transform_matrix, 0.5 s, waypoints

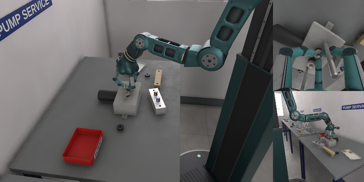R 340 -314 72, 0 0 -100, -82 57 0, 18, tips 0 -18 136, 14 8 136, -15 9 136. Base. Camera 643 434 687, -33 -71 -62, -90 44 -3
matrix: -0.570 -0.822 0.002 0.340 -0.822 0.570 -0.002 -0.314 0.001 -0.003 -1.000 0.072; gripper: 0.018; thumb: 0.000 -0.018 0.136; index: 0.014 0.008 0.136; middle: -0.015 0.009 0.136
base: 0.000 0.000 0.000

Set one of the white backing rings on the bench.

matrix: -0.570 -0.822 0.001 0.340 -0.822 0.570 -0.001 -0.313 0.001 -0.001 -1.000 0.088; gripper: 0.003; thumb: 0.000 -0.016 0.134; index: 0.008 0.005 0.132; middle: -0.010 0.006 0.133
